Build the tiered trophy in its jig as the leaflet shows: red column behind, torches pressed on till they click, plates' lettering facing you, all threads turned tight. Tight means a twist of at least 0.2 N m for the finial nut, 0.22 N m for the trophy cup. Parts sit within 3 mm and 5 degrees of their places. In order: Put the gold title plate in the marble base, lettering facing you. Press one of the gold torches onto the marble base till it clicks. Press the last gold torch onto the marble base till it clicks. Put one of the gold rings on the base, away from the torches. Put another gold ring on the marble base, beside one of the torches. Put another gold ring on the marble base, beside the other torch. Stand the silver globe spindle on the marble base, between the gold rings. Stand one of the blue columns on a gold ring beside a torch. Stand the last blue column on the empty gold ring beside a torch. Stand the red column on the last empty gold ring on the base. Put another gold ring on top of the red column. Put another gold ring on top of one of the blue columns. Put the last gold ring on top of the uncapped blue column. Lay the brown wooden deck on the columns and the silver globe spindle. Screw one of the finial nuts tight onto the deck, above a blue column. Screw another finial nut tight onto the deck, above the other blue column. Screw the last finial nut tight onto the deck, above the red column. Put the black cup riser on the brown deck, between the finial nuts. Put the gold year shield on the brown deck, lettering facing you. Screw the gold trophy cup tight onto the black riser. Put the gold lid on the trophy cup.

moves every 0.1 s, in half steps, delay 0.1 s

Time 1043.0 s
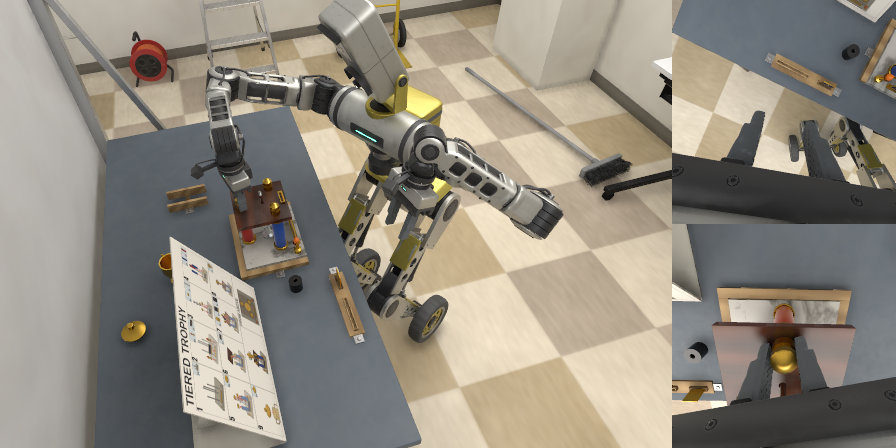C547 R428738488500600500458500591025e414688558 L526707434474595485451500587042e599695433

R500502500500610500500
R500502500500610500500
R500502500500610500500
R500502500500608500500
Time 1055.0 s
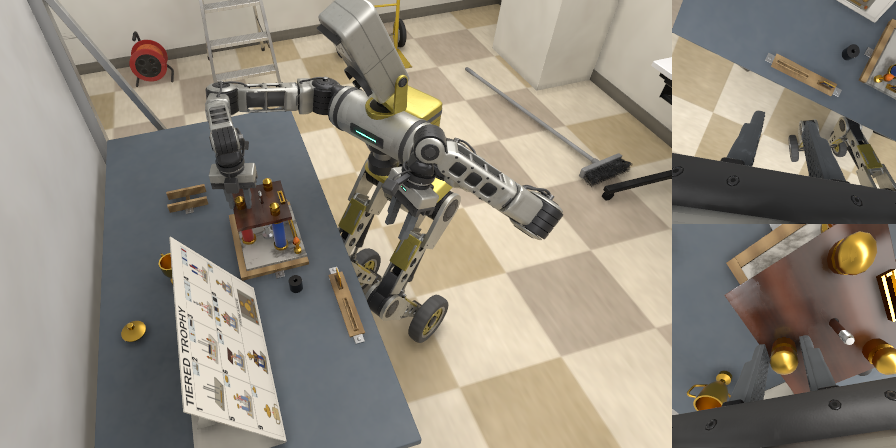C547 R428738488500600500600500500034e412699556 L526707434474595485451500587042e598696433

hold
hold
R500500500500508500500
R500500500500544500500
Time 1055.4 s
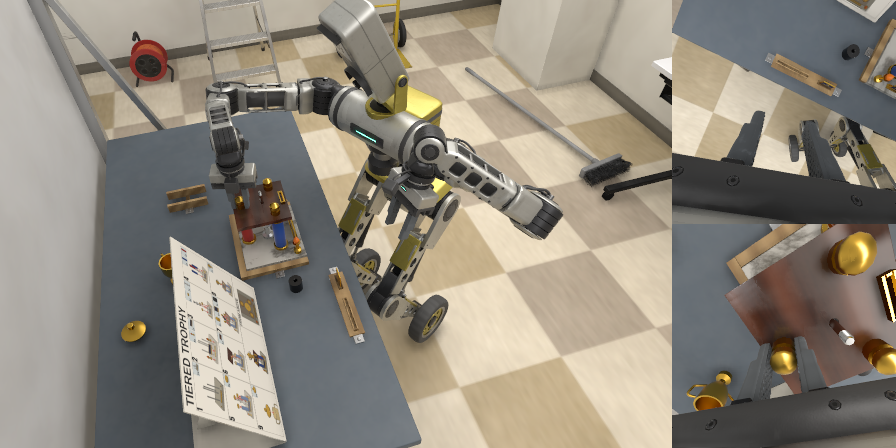C547 R428738488500600500600500498024e412699556 L526707434474595485451500587042e598696433

R500500500500582500500
R500500500500602500500
R500500500500608500500e502484504
R500500500500610500500
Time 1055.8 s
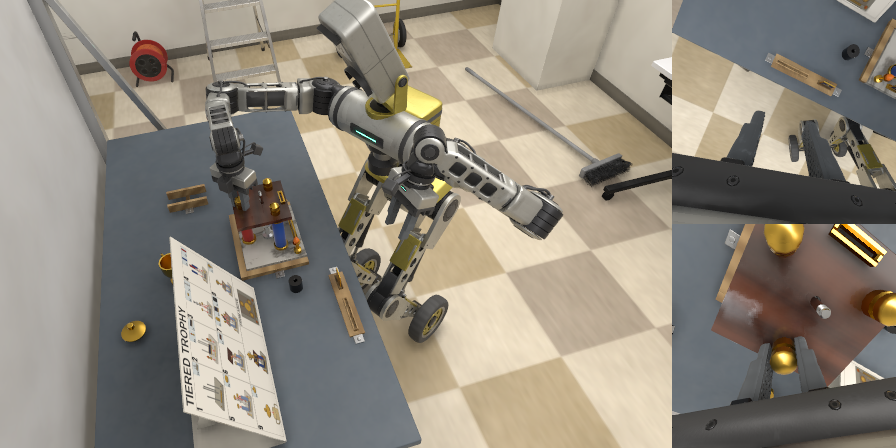C547 R428738488500600500581500442024e412699556 L526707434474595485451500587042e598696433

R500500500500612500500
R500500500500612500500
R500500500500610500500
R500500500500610500500
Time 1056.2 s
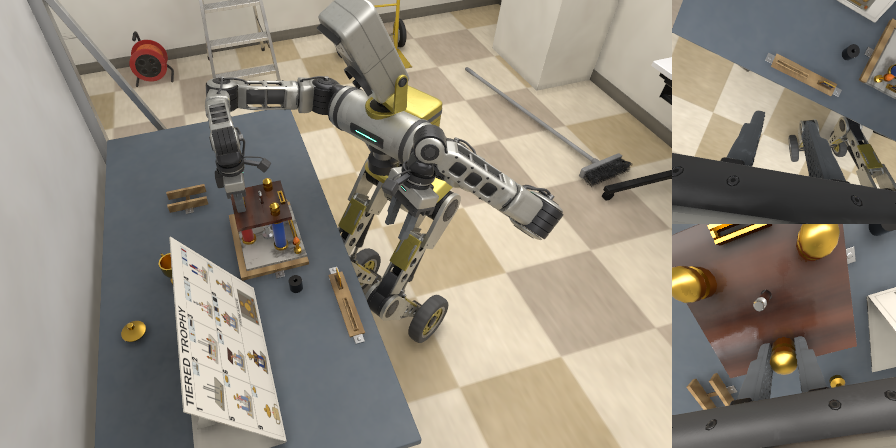C547 R428738488500600500511500401024e412696557 L526707434474595485451500587042e599695433

R500500500500610500500
R500500500500610500500
R500500500500610500500e504482503
R500500500500610500500
